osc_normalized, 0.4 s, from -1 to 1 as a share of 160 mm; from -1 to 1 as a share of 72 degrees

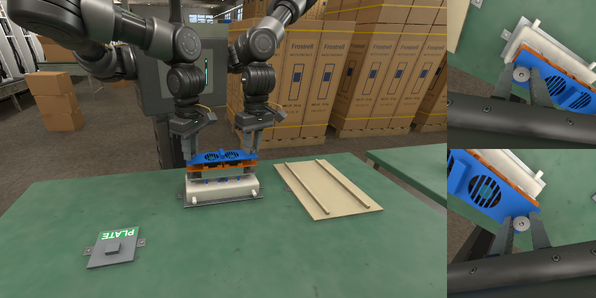R 408 -104 159, 0 0 -100, 56 -83 0, 25. L 465 77 159, 0 0 -100, 3 -100 0, 24. Base. Camera 919 -281 472, -76 43 -48, 48 88 2

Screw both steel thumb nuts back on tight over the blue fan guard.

[0.002, -0.001, 0.006, 0.000, 0.000, 0.002, 0.28, 0.000, 0.000, 0.005, 0.000, 0.000, -0.002, 0.36, 0.000, 0.000, 0.000]
